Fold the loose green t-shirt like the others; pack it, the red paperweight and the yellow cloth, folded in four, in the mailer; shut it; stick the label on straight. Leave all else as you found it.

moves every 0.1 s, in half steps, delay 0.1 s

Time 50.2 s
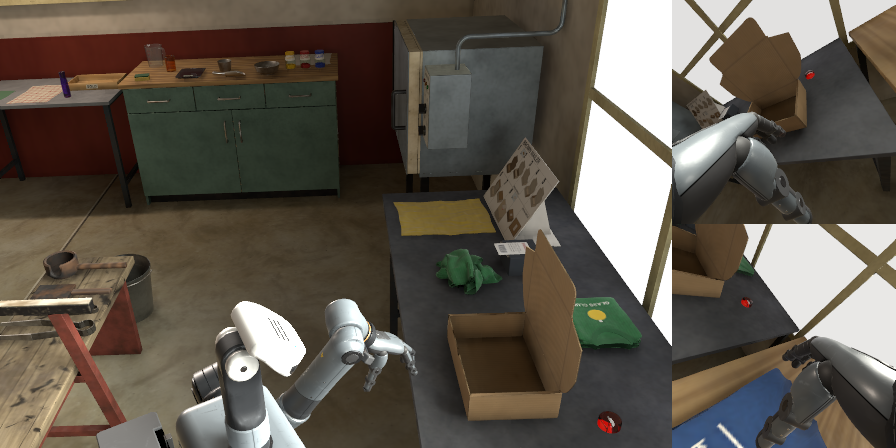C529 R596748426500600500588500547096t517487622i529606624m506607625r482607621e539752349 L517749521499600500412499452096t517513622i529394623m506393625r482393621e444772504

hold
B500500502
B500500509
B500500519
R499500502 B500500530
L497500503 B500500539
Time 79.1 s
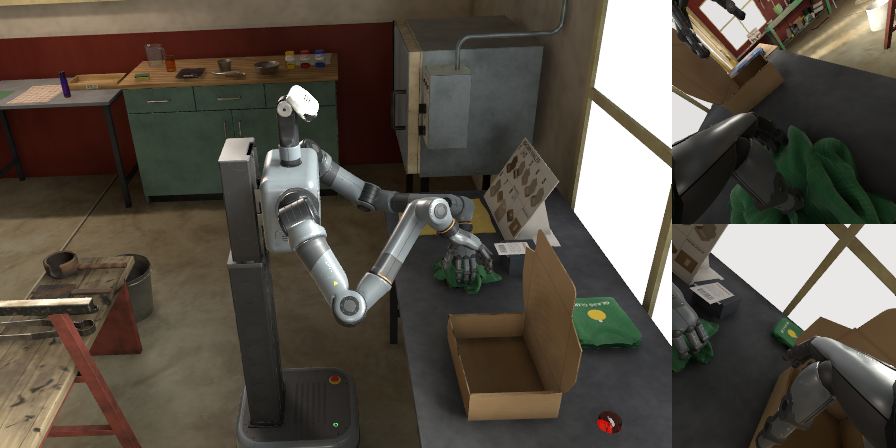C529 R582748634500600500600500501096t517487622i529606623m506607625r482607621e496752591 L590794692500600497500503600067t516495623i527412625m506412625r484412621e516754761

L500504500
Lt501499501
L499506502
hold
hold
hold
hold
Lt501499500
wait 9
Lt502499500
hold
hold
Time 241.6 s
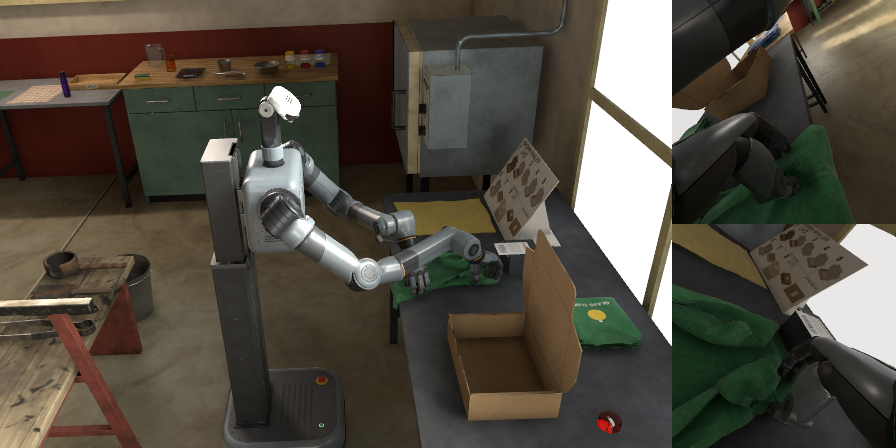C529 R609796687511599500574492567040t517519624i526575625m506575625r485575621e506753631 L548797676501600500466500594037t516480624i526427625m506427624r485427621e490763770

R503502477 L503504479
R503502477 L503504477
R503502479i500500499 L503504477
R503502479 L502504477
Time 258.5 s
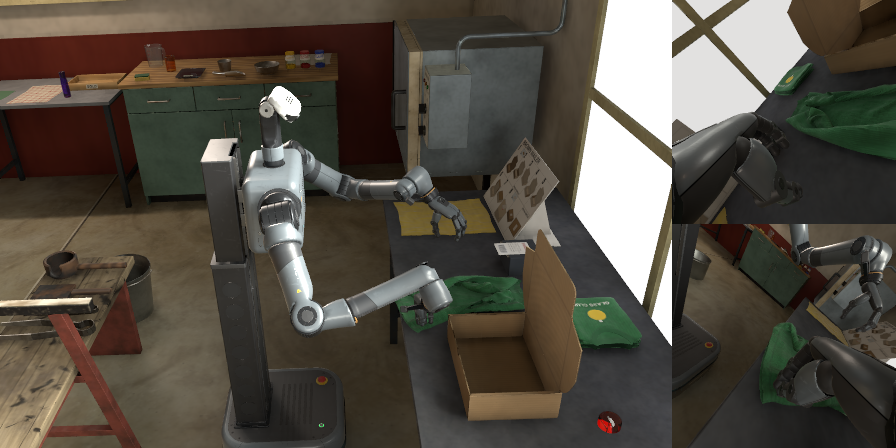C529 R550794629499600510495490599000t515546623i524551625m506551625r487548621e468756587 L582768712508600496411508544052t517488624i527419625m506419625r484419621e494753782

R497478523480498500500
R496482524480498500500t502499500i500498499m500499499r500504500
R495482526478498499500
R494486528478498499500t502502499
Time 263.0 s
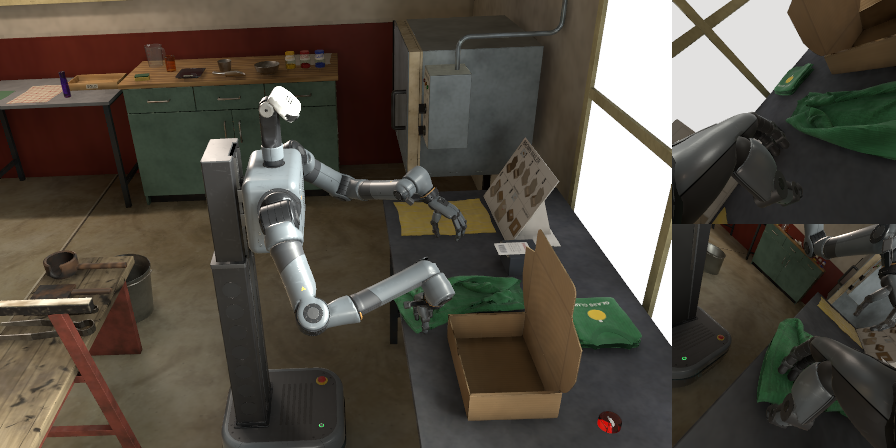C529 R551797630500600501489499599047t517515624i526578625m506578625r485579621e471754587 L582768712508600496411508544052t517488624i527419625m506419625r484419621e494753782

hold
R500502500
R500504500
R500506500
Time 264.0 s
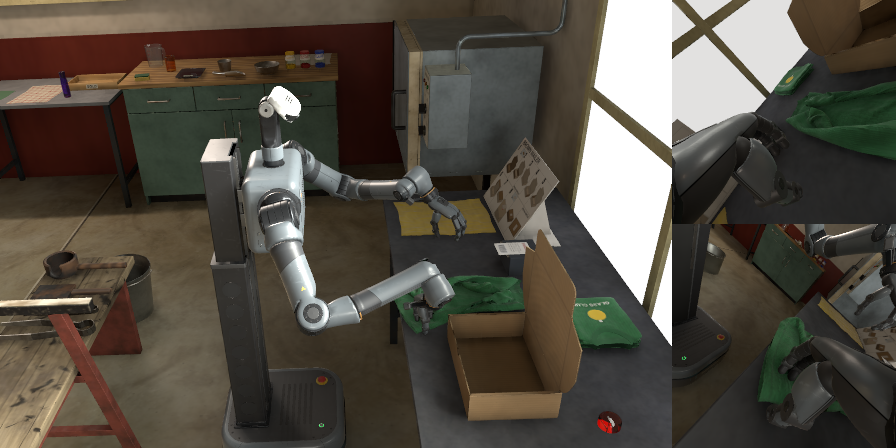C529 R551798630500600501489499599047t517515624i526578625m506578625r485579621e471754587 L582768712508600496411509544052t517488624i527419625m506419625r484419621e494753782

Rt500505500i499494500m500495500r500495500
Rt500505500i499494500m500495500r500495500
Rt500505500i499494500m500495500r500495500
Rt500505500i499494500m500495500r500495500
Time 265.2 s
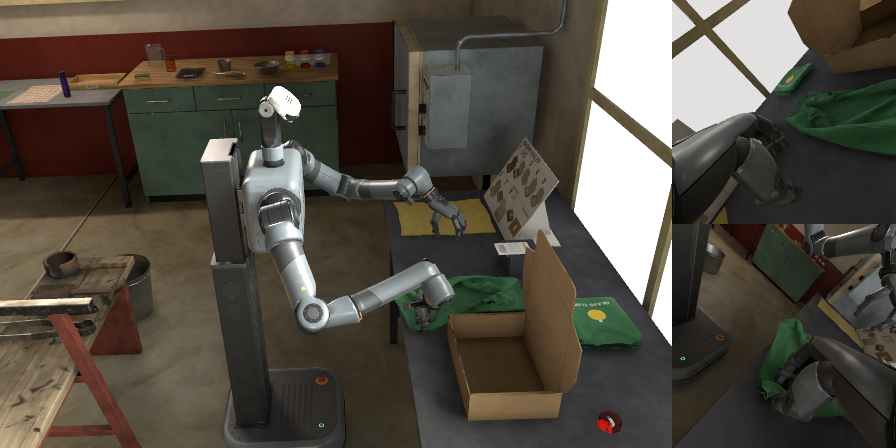C529 R551797631500600502489498599011t516531623i524558626m506559625r486559621e471755587 L582768712508600496411509544052t517488624i527419625m506419625r484419621e494753782

Rt500504500i499492499m500494500r500495500
Rt501505500i499493499m500494500r500495500
R499508497t501505500i499494499m500494500r500495500
Rt501507499m500494499r500494500
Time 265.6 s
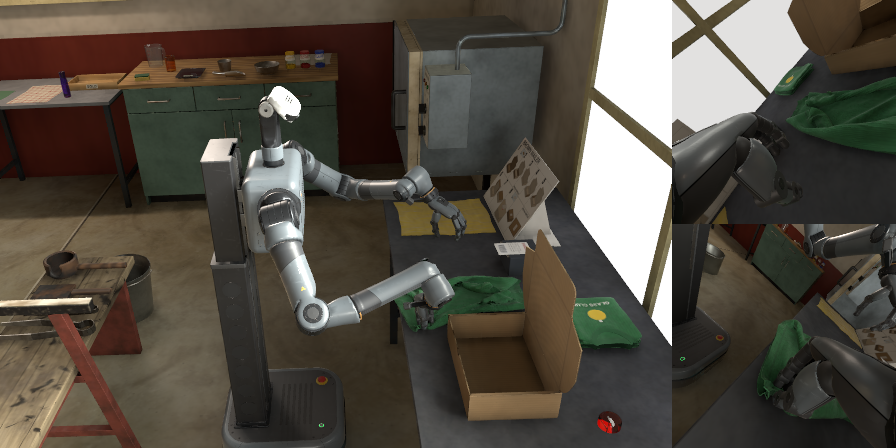C529 R551797630500600502489498599003t516534624i524552625m506553625r487553621e471755587 L582768712508600496411509544052t517488624i527419625m506419625r484419621e494753782

Rt501509498i499494498m500497499
Rt503522492i499486494m500494496
Rt504533485i498479490m500491494
Rt505536483i498478489m500489494
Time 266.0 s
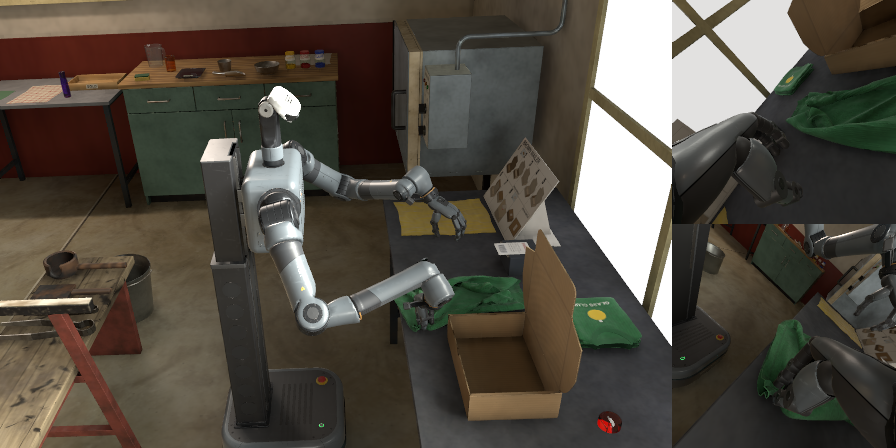C529 R551797630500600502489498599000t516535624i524551625m506552625r487548621e471755587 L582768712508600496411509544052t517488624i527419625m506419625r484419621e494753782

R499506497
hold
R499508497
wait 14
R498504499
R498500499497500501500
R497494501496500500500
R498488504496500500500
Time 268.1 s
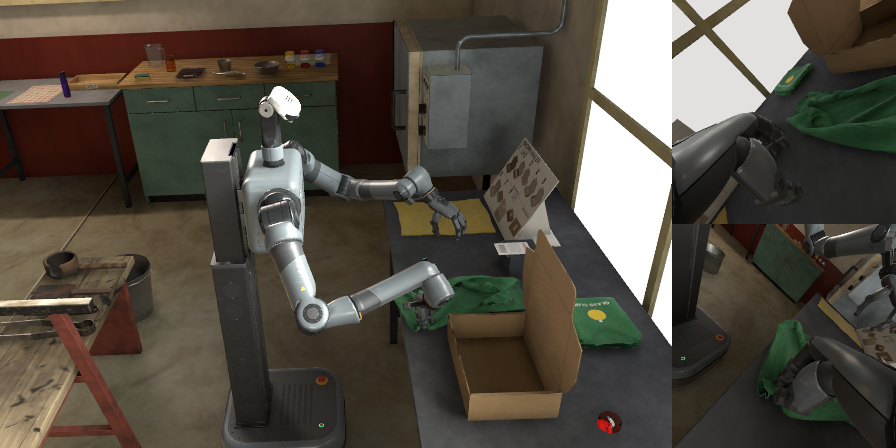C529 R551797630500600501489499599000t516536624i524551625m506552625r487548621e471754587 L582768712508600496411509544052t517488624i527419625m506419625r484419621e494753782

R498484504496502500500
R498482504494500499500
R499486502496500500500
R499490502497500501500
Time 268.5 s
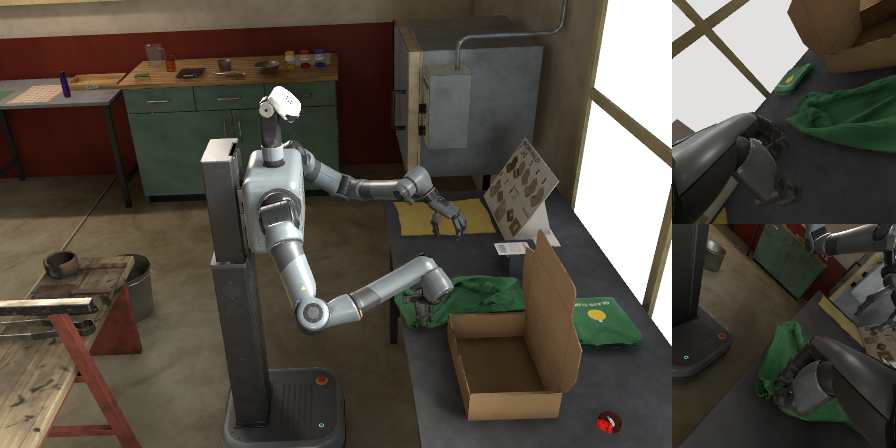C529 R550794631500600497490503599000t516536624i524551625m506552625r487548621e471753586 L582768712508600496411508545052t517488624i527419625m506419625r484419621e494753782

hold
hold
hold
hold
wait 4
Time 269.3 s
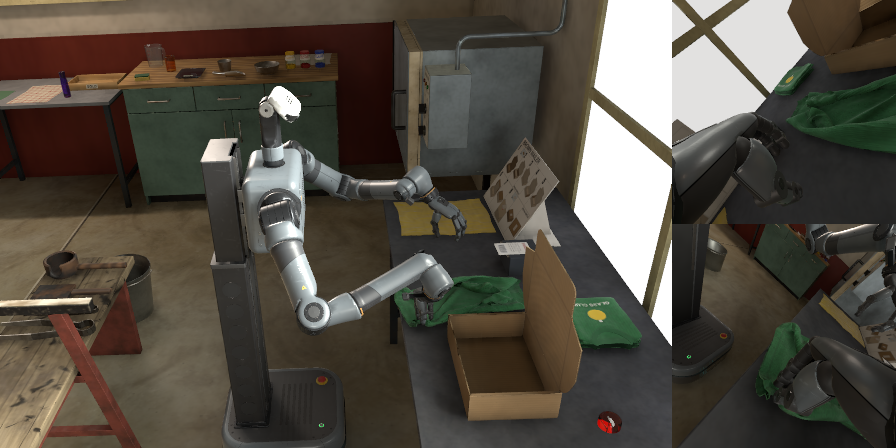C529 R550793631500600496490504599000t516536624i524551625m506552625r487548621e472753586 L582768712508600496411508544052t517488624i527419625m506419625r484419621e494753782

R498494504498500499500
R496490509495500498500
R496484514492500499500
R495480517489500500500
R493478521487500499500
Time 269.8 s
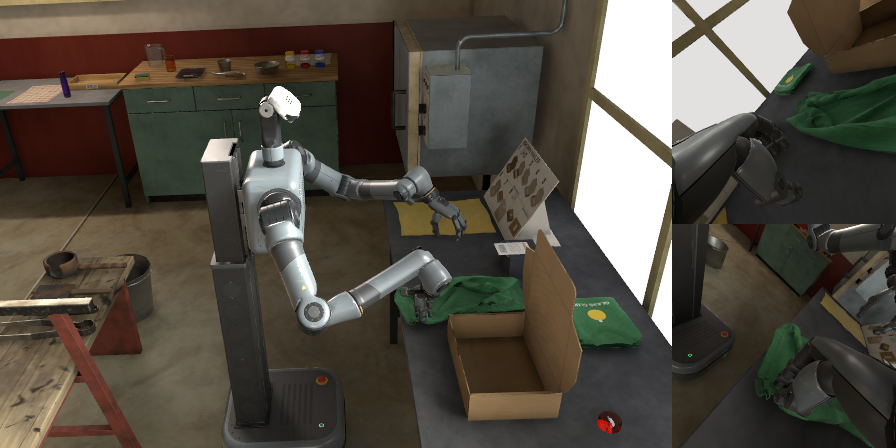C529 R550791633501600493490507599000t516536624i524551625m506552625r487548621e472753585 L582768712508600496411508544052t517488624i527419625m506419625r484419621e494753782

R494482524486500498500
R495486526482500496500
R493490530479498497500
R493494530478498499500
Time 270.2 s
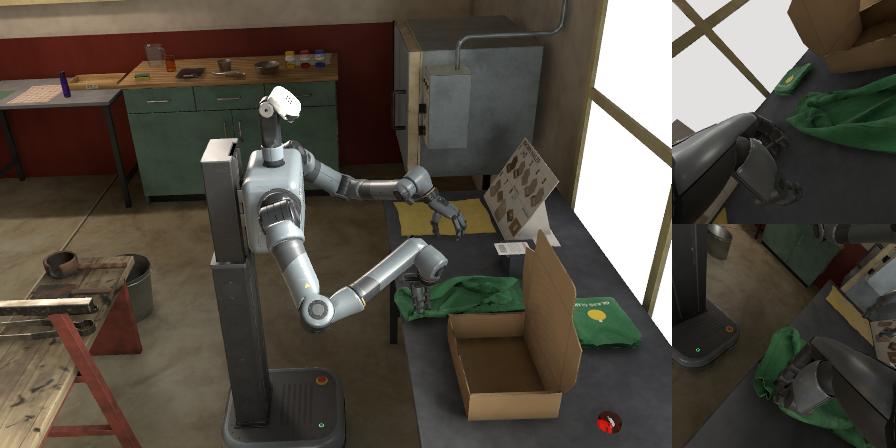C529 R549787637502598482490518598000t516536624i524551625m506552625r487548621e474751585 L582768712508600496411508544052t517488624i527419625m506419625r484419621e494753782

R495498531477500498500
R494504532477500498500
R493510530477500498500
R495514531477500497500
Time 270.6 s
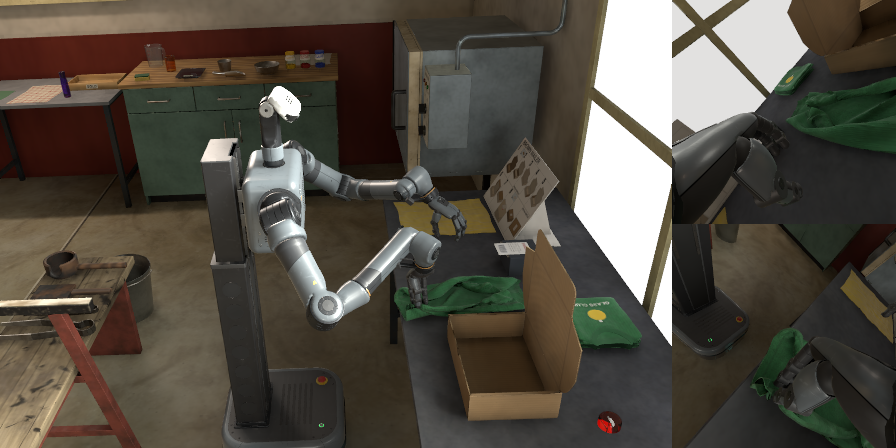C529 R548786643504594465490535593000t516536624i524551625m506552625r487548621e480750588 L582768712508600496411508544052t517488624i527419625m506419625r484419621e494753782

R497516527477500497500
R497514521481500498500i498478489
R495510515486500498500
R497504507492500499500
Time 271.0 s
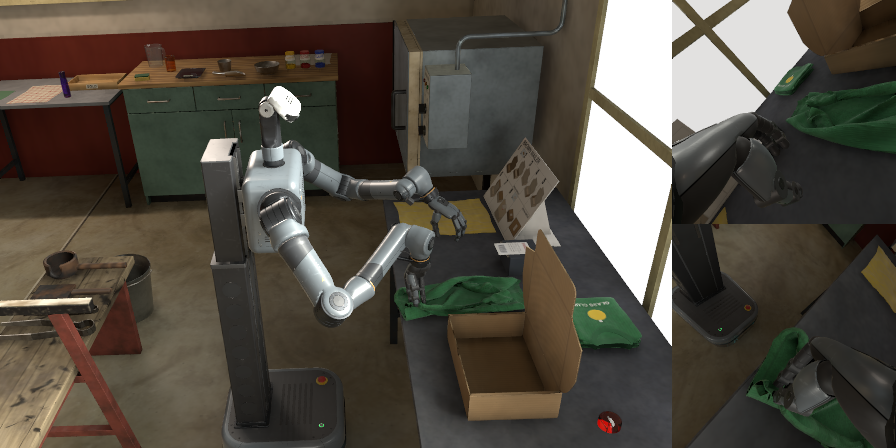C529 R547789648506587450491550586000t516536624i524551625m506552625r487548621e485751592 L582768712508600496411508544052t517488624i527419625m506419625r484419621e494753782

hold
R500500500
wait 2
R499502502
R500504504
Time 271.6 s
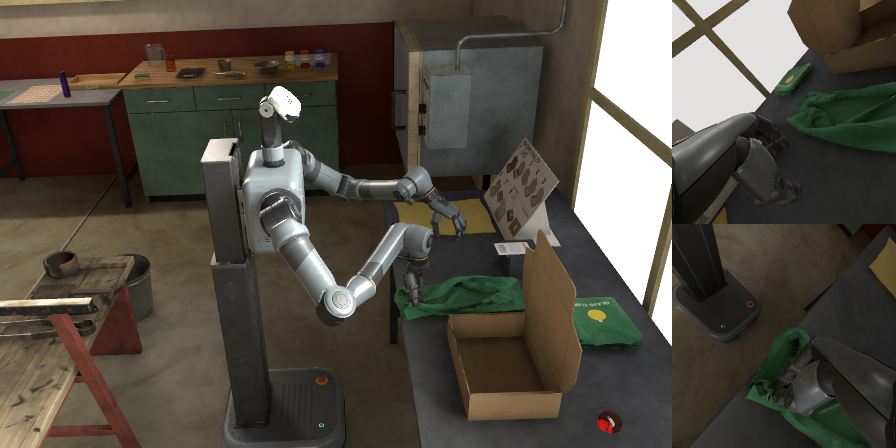C529 R547790649506585447491553584000t516536624i524551625m506552625r487548621e486751593 L582768712508600496411508544052t517488624i527419625m506419625r484419621e494753782

R500506509497500501500
R501510513496500500500
R499512517496500500500
R497512516496500500500
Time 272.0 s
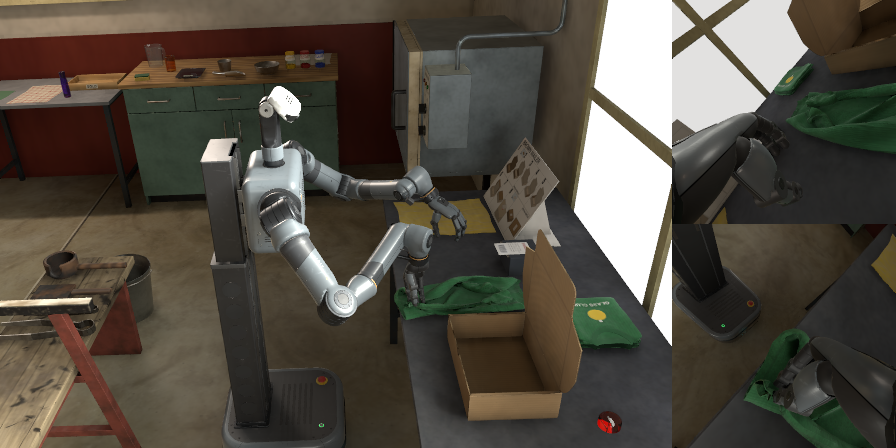C529 R547791651506584446491555583000t516536624i524551625m506552625r487548621e488751594 L582768712508600496411508544052t517488624i527419625m506419625r484419621e494753782

R499508513
R498506510497500501500
R499504506
hold
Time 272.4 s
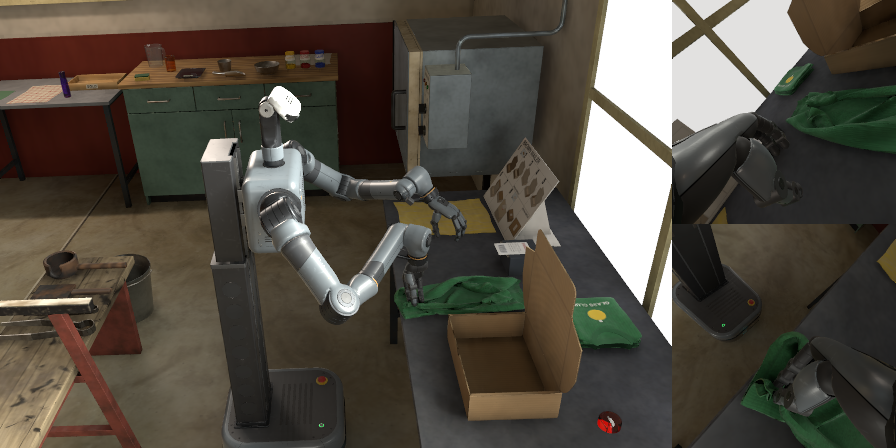C529 R546793653506582444491557582000t516536624i524551625m506552625r487548621e489752596 L582768712508600496411508544052t517488624i527419625m506419625r484419621e494753782

R500500500
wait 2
Rt505530487i499482492m500492496r500502500
Rt502511495i500499498m500504498r499507500
Rt501492500i501515500m500515500r498519501
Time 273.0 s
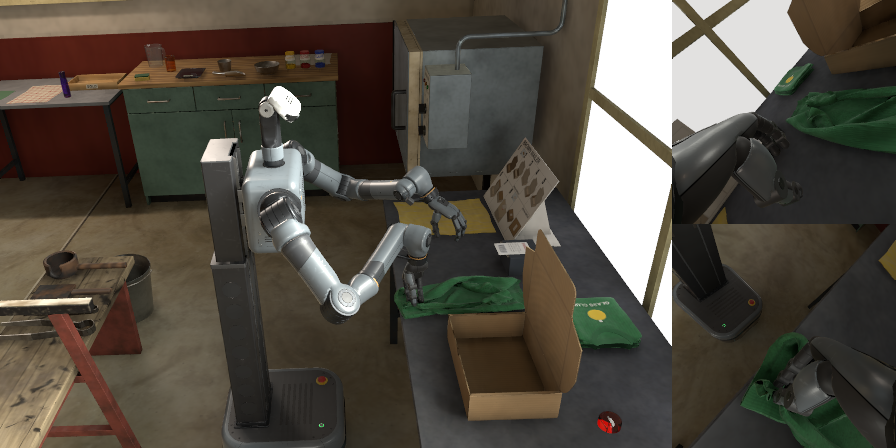C529 R546793654506582443491557582000t516536624i524551625m506552625r487549621e489752597 L582768712508600496411508544052t517488624i527419625m506419625r484419621e494753782

Rt501485500i502520500m500519500r498520500
Rt501482500i502520499
Rt500490500i501510499r499508499
Rt500497500i500502500
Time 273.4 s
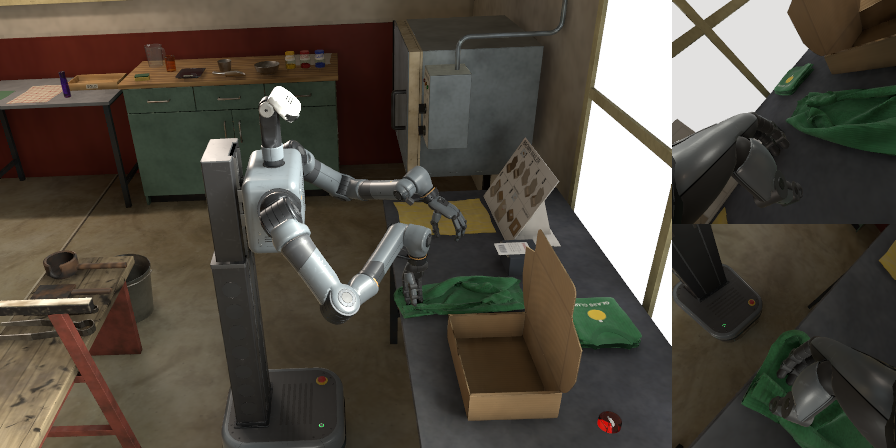C529 R546793654506582443491557582033t517522623i526572624m506571625r485569621e489752597 L582768712508600496411508544052t517488624i527419625m506419625r484419621e494753782

hold
Rt500501500
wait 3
R500490504
R501478507
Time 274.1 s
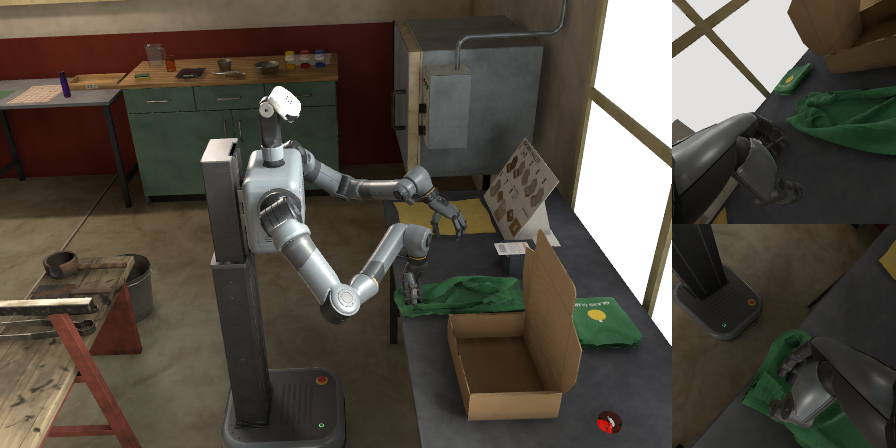C529 R546793654506582443491557582034t517522623i526572625m506572625r485572621e490752597 L582768712508600496411508544052t517488624i527419625m506419625r484419621e494753782

R502466510503504499500e512486497
R506462507507508499500e512476488
R511464500514514498500e503480484
R512468497521520498500
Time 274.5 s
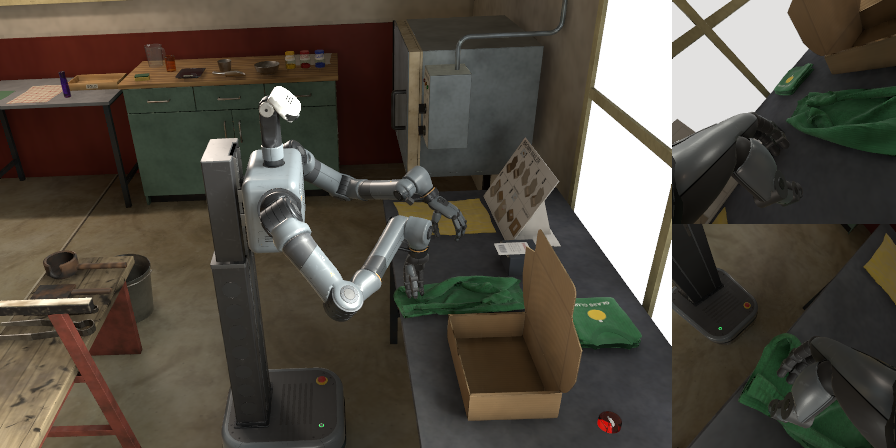C529 R547786655504584446495554584034t517522623i526572625m506572625r485572621e492749596 L582768712508600496411509544052t517488624i527419625m506419625r484419621e494753782

R512470492522522499500
R512470492522520499500
R514470493522520499500
R517470492522520499500
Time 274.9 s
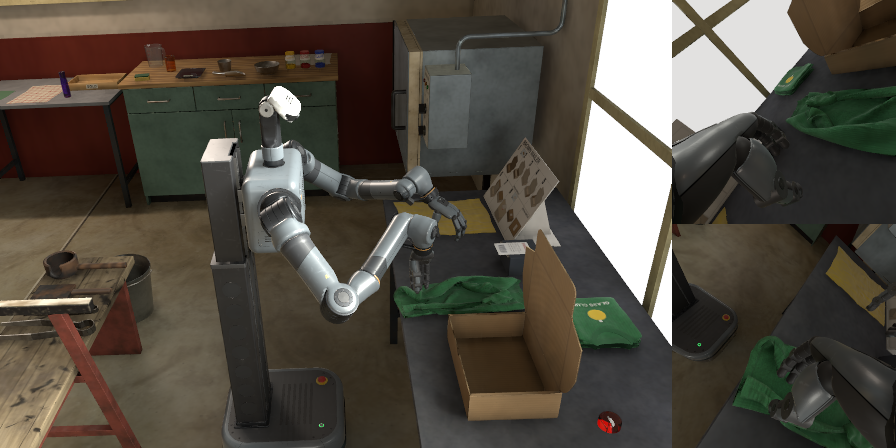C529 R550780655498592461509539592034t517522623i526572625m506572625r485572621e489749593 L582768712508600496411508544052t517488624i527419625m506419625r484419621e494753782

R517474490519522497500
R520480489515526496500
R522482490513526495500
R522482490513526495500
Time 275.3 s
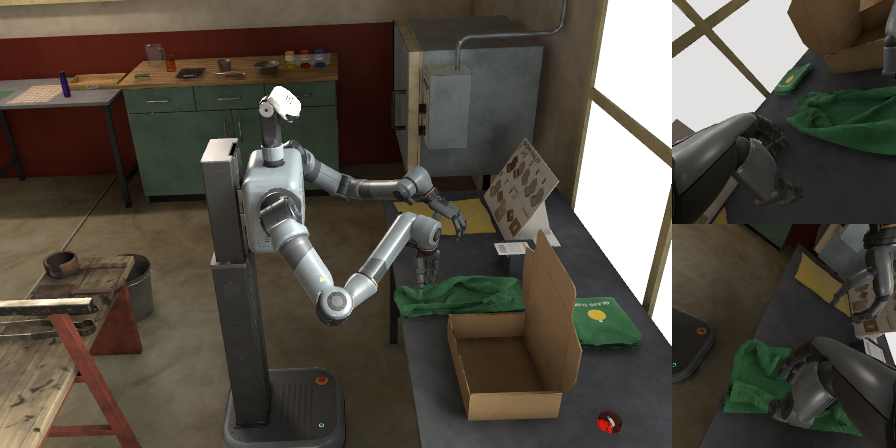C529 R554775653494597476528525593034t517522623i526572625m506572625r485572621e485750591 L582768712508600496411508544052t517488624i527419625m506419625r484419621e494753782

R522482490513526495500
R523484488514526493500
R523484488514526493500
R522484490513526495500
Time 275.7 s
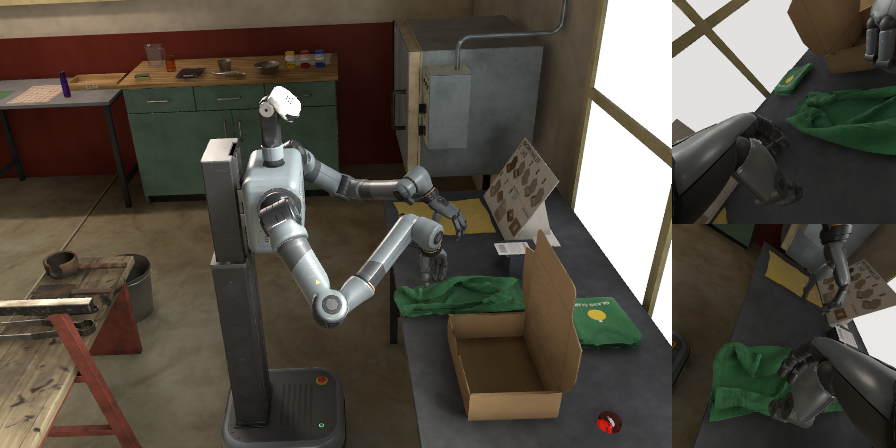C529 R559771651495599487547514587034t517522623i526572625m506572625r485572621e482751590 L582768712508600496411508544052t517488624i527419625m506419625r484419621e494753782

R518488493511522496500
R513490495508516497500
hold
R501498498501502498500
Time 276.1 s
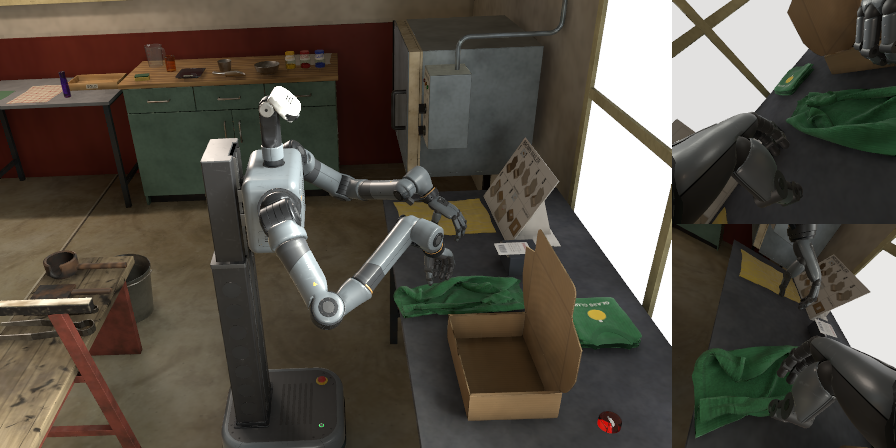C529 R562769650495600494557508582034t517522623i526572625m506572625r485572621e481753590 L582768712508600496411508544052t517488624i527419625m506419625r484419621e494753782

hold
R500500500
B501500500
B509500500
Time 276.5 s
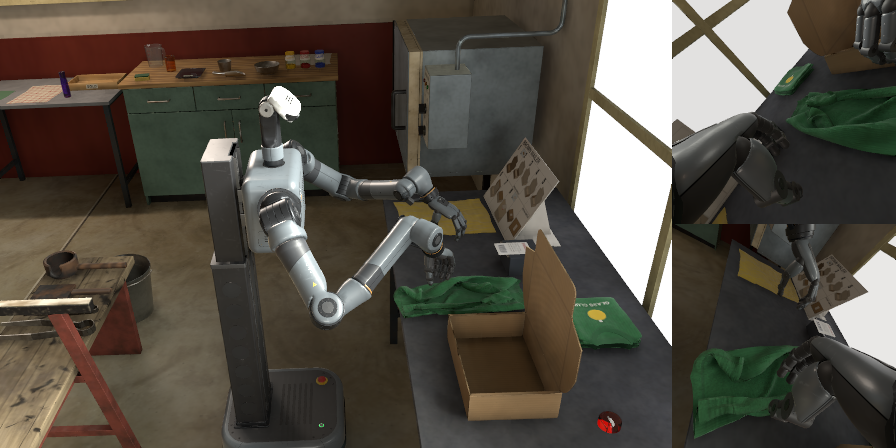C529 R562769650496600494557507582034t517522623i526572625m506572625r485572621e481753590 L582768712508600496411509544052t517488624i527419625m506419625r484419621e494753782

B524500500
B539500500
B549500500
B551500500
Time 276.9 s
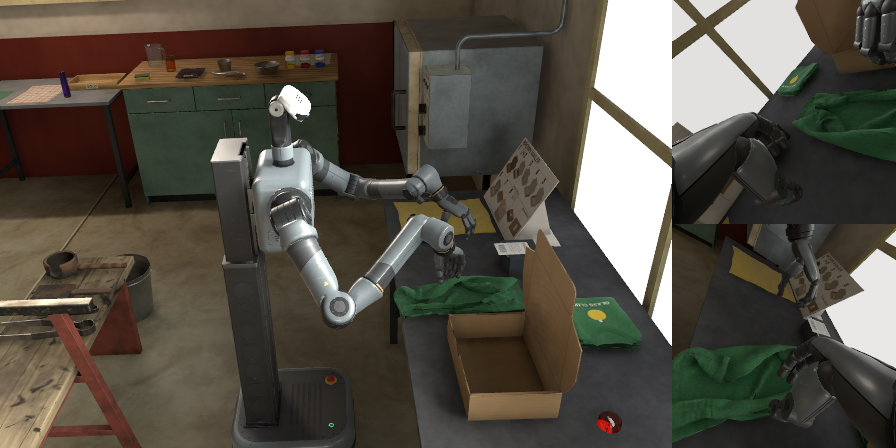C529 R577769650496600494557507582034t517522623i526572625m506572625r485572621e495753590 L597768712508600496411509544052t517488624i527419625m506419625r484419621e509753782

B545500501
B532500501
B515500500
hold
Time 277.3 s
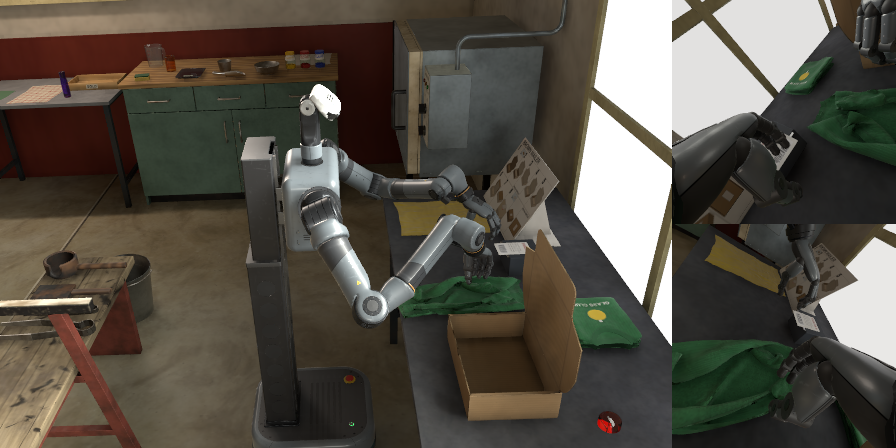C529 R592770651495600494557508582034t517522623i526572625m506572625r485572621e509753591 L612769713507600496411508544052t517488624i527419625m506419625r484419621e522753782

hold
R504498500501506498500t500495500i500505500m500505500r500505500 L498498490t500498500r500502500 B501500500
R522504499500512500500t500493500i501507500m500506500r499507500 L508504482t500493500i500503500m500502500
R538508499502520501500 L515506472501500503500t500498500i500502500
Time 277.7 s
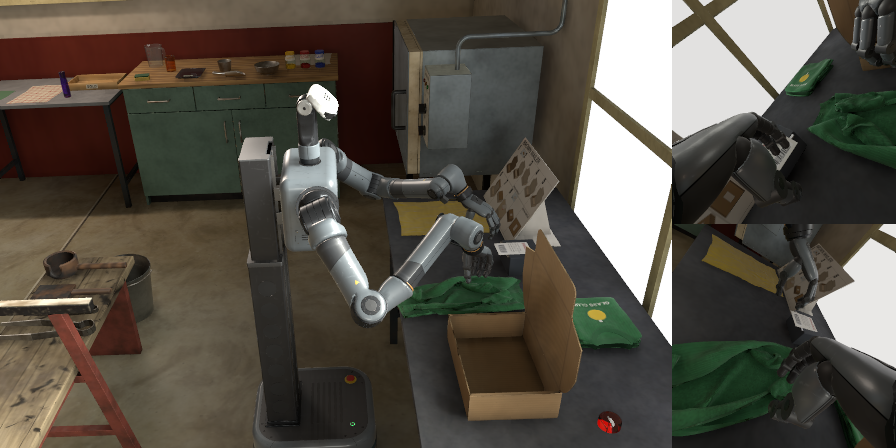C529 R592769651496600494560507580039t517519623i526574625m506575625r485575621e510753591 L611768711508600496411509544051t517487624i527419625m506419625r484420621e523753782

R540506498503526499500 L514504464t500494500i500503500
R538502497502530496500m500501500 L509498460502500501500t500501500i500501500m500501500
R540502498502530496500 L509498460
R544506500502528496500 L515504461502500501500t500503500
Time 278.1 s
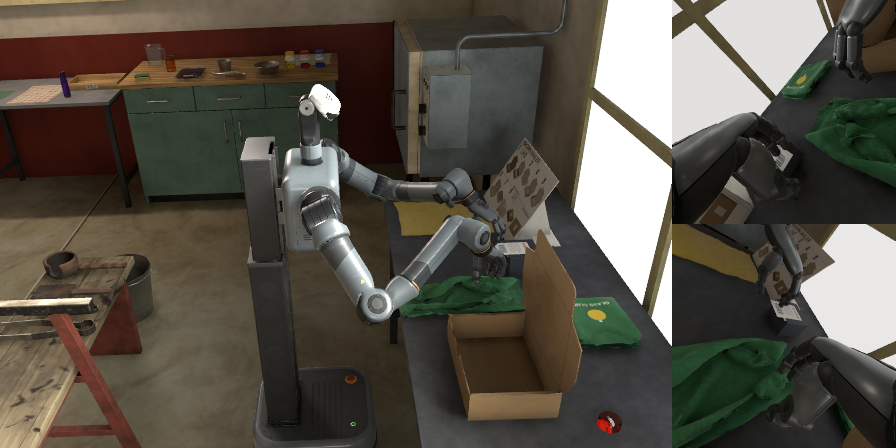C529 R602770650496600497576505565047t517515623i526579625m506578625r485579621e514753594 L614769703506600497411507545045t517483624i526422625m506421625r485421621e529752774

R546508501502528496500 L520508461501502503500
R547510499502530496500 L524508456501500503500
R549512498502530496500 L529512449501500503500
R554516498502528496500 L537516446501498503500
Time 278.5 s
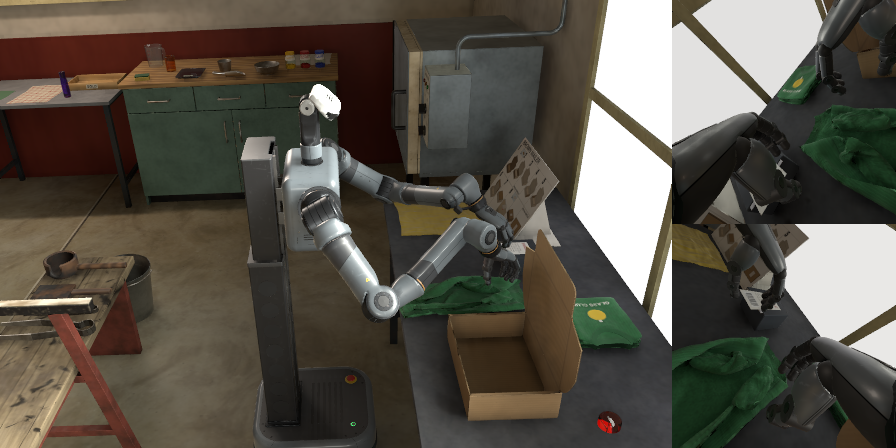C529 R611772650498600498587503549047t517515623i526579625m506578625r485579621e517754598 L618771695504600498411504545047t517485624i526422625m506421625r485421621e533750769

R554520498502528496500 L541518446501498503500
R551522499502528496500 L542520451503498503500
R548522500502528496500 L539522456503498503500
R544532500501520498500 L536532463
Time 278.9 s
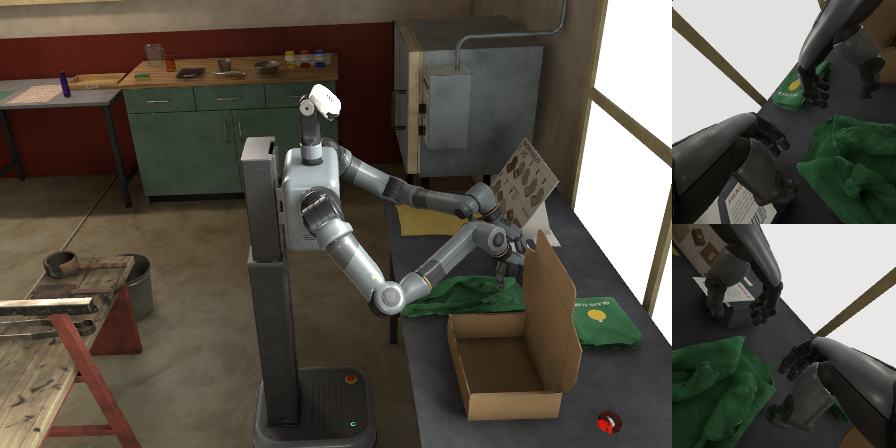C529 R624777650499600500596501528047t517515623i526579625m506578625r485579621e523755605 L628775682500600500410500544047t517485624i526422625m506421625r485421621e541744753

R541540501501512498500 L535544472
R531540499501508498500 L528544482
R522530499 L517536490
R509516500498502499500 L508518497
